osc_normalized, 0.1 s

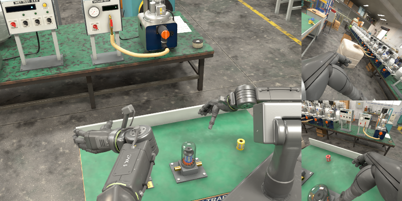R 475 -268 222, 23 48 -85, 87 -49 -3, 81, tips 13 -11 103, 18 89 104, 3 89 105, -11 90 102, -24 88 86. L 505 209 446, 84 -42 -34, -42 -90 8, 81, tips 13 10 103, 18 -89 104, 3 -89 105, -11 -90 102, -24 -88 86. Base. Camera -161 595 1058, 61 -55 -57, -69 -72 -3

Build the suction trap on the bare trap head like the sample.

[-0.009, -0.043, 0.022, 0.051, -0.028, 0.020, -1.00, 0.000, 0.000, 0.000, 0.000, 0.000, 0.000, 0.000, 0.000, 0.000, 0.000, 0.000, 0.000, 0.000, 0.000, 0.000, 0.000, 0.000, 0.000, 0.000, 0.000, 0.000, -1.00, 0.000, 0.000, 0.000, 0.000, 0.000, 0.000, 0.000, 0.000, 0.000, 0.000, 0.000, 0.000, 0.000, 0.000, 0.000, 0.000, 0.000, 0.000]
